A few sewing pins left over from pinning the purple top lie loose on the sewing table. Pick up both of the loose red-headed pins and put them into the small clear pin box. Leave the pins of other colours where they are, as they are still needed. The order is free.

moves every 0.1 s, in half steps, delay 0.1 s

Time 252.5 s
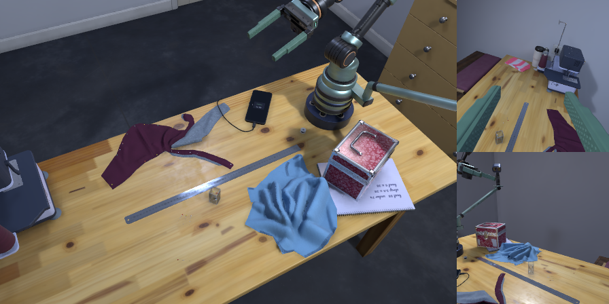C552 R525639434424529442437487576080

hold
R497506499505498502500
R496516495514496506492
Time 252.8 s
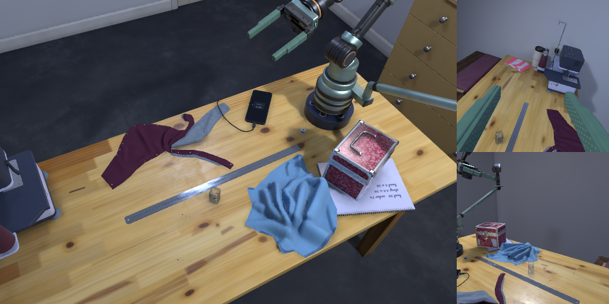C552 R525639434424529442437487576080

R489534490529490515500
R481552483546482522494
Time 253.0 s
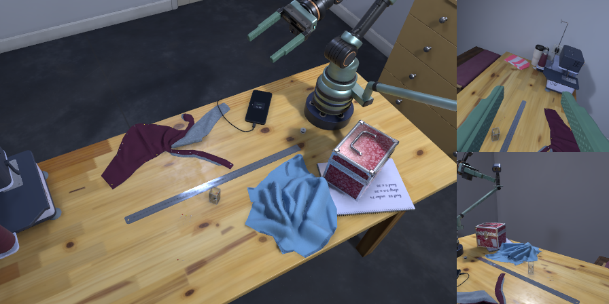C552 R525641434424530442436480574072

R476562478557476526500
R475568476562474528494
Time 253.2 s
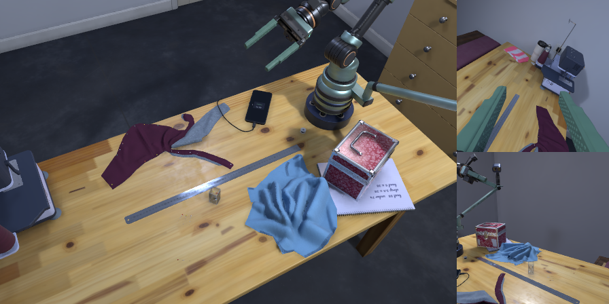C552 R522647432425534443433461563066

R475570476563472530500
R475570476561468530494
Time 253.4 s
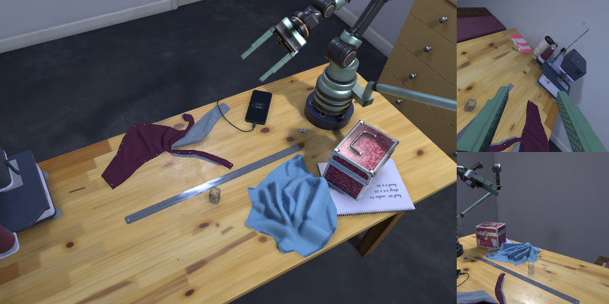C552 R520654429427539444433441545060

R474568475560468529500
R474568475560466529494
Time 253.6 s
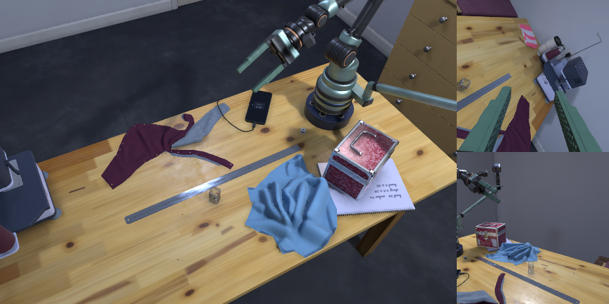C552 R517662426429543445437426523054

R475570472560462529500
R475570472560462527494
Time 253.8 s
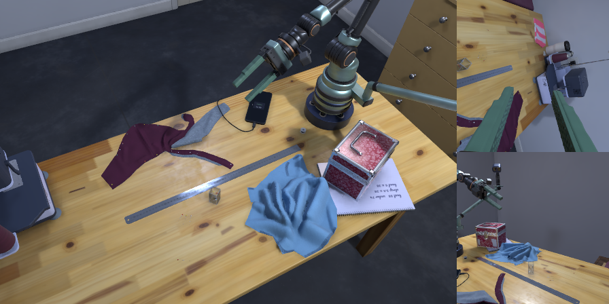C552 R514669424431548446444417498048

R475572472558460528500
R477572471555458527494
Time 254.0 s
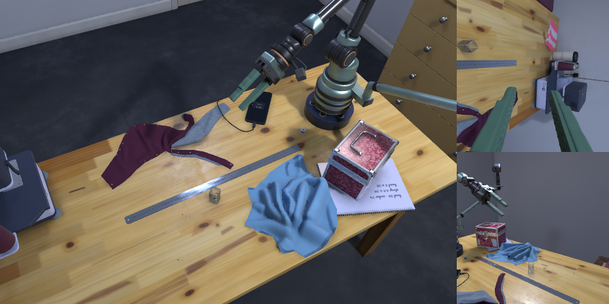C552 R511677421434553447454415473042

R477572471557456526500
R477572471557454526494
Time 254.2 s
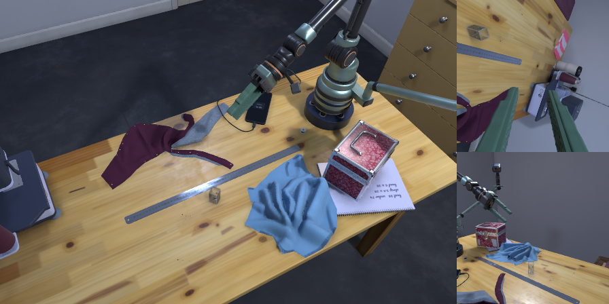C552 R509684417436557448469419450036

R477574471552454526500
R478576468552452524494
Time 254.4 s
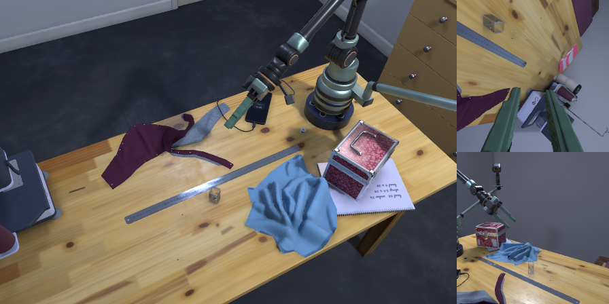C552 R506692414439561450486430430030

R478576468552450524500
R479576470552450524494
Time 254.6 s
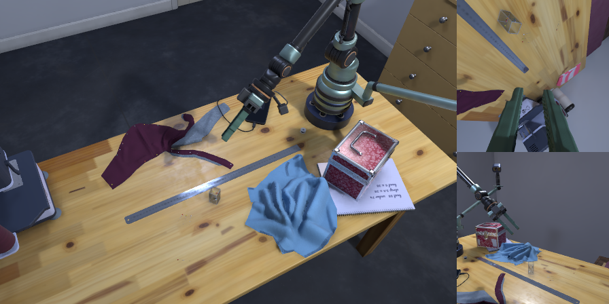C552 R504700411442565451505443418024

R479578470549448523500
R480578468548446521495
